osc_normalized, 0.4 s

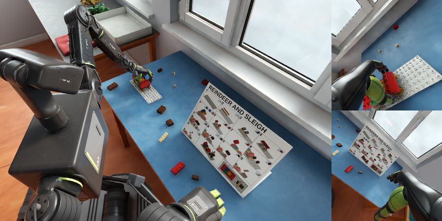R 380 -243 337, 0 0 -100, 83 56 0, 96, tips 15 -12 123, 21 106 124, 4 106 125, -13 107 122, -28 104 102. L 236 587 53, 0 2 -100, -87 -50 -1, 69, tips 15 -4 124, 24 -89 125, 7 -88 125, -10 -40 62, -21 -39 57. Base. Camera 316 -372 875, 3 66 -75, 100 -8 -2

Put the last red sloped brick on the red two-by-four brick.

[-0.001, -0.002, 0.000, 0.000, 0.000, 0.000, -1.00, 0.000, 0.000, 0.000, 0.000, 0.000, 0.000, 0.000, 0.000, 0.000, 0.000, 0.000, 0.000, 0.000, 0.000, 0.000, 0.089, -0.196, 0.233, 0.002, 0.011, -0.165, -0.57, 0.001, 0.020, 0.000, 0.000, -0.021, 0.000, 0.000, -0.021, 0.001, 0.000, 0.003, 0.015, -0.003, -0.001, 0.006, 0.000, 0.000, 0.000]
